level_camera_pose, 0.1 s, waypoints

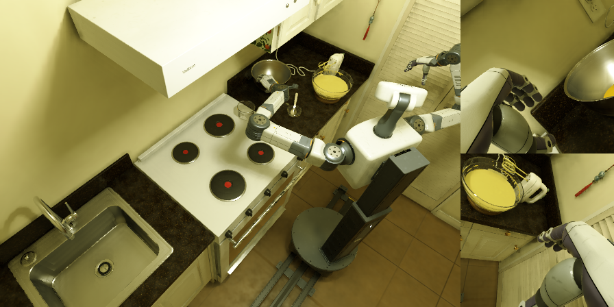R 964 992 1255, 0 100 0, -40 0 92, 96, tips 15 -12 123, 21 106 124, 4 106 125, -13 107 122, -28 104 102. L 212 1159 1371, -23 83 50, 35 56 -76, 49, tips 15 -15 124, 21 -79 125, 4 -80 126, -12 -80 122, -27 -82 109. Base. Camera 2268, 1 80 60, 100 -1 0
R741748564500600500460500592096t500500500i500500500m500500500r500500500l500500500 L553790593477583550535556424049t500500500i500500500m500500500r500500500l500500500 B500500500

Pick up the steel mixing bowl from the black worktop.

R741748563500600500460500592096 L553790593477583550535555424049 B514470419
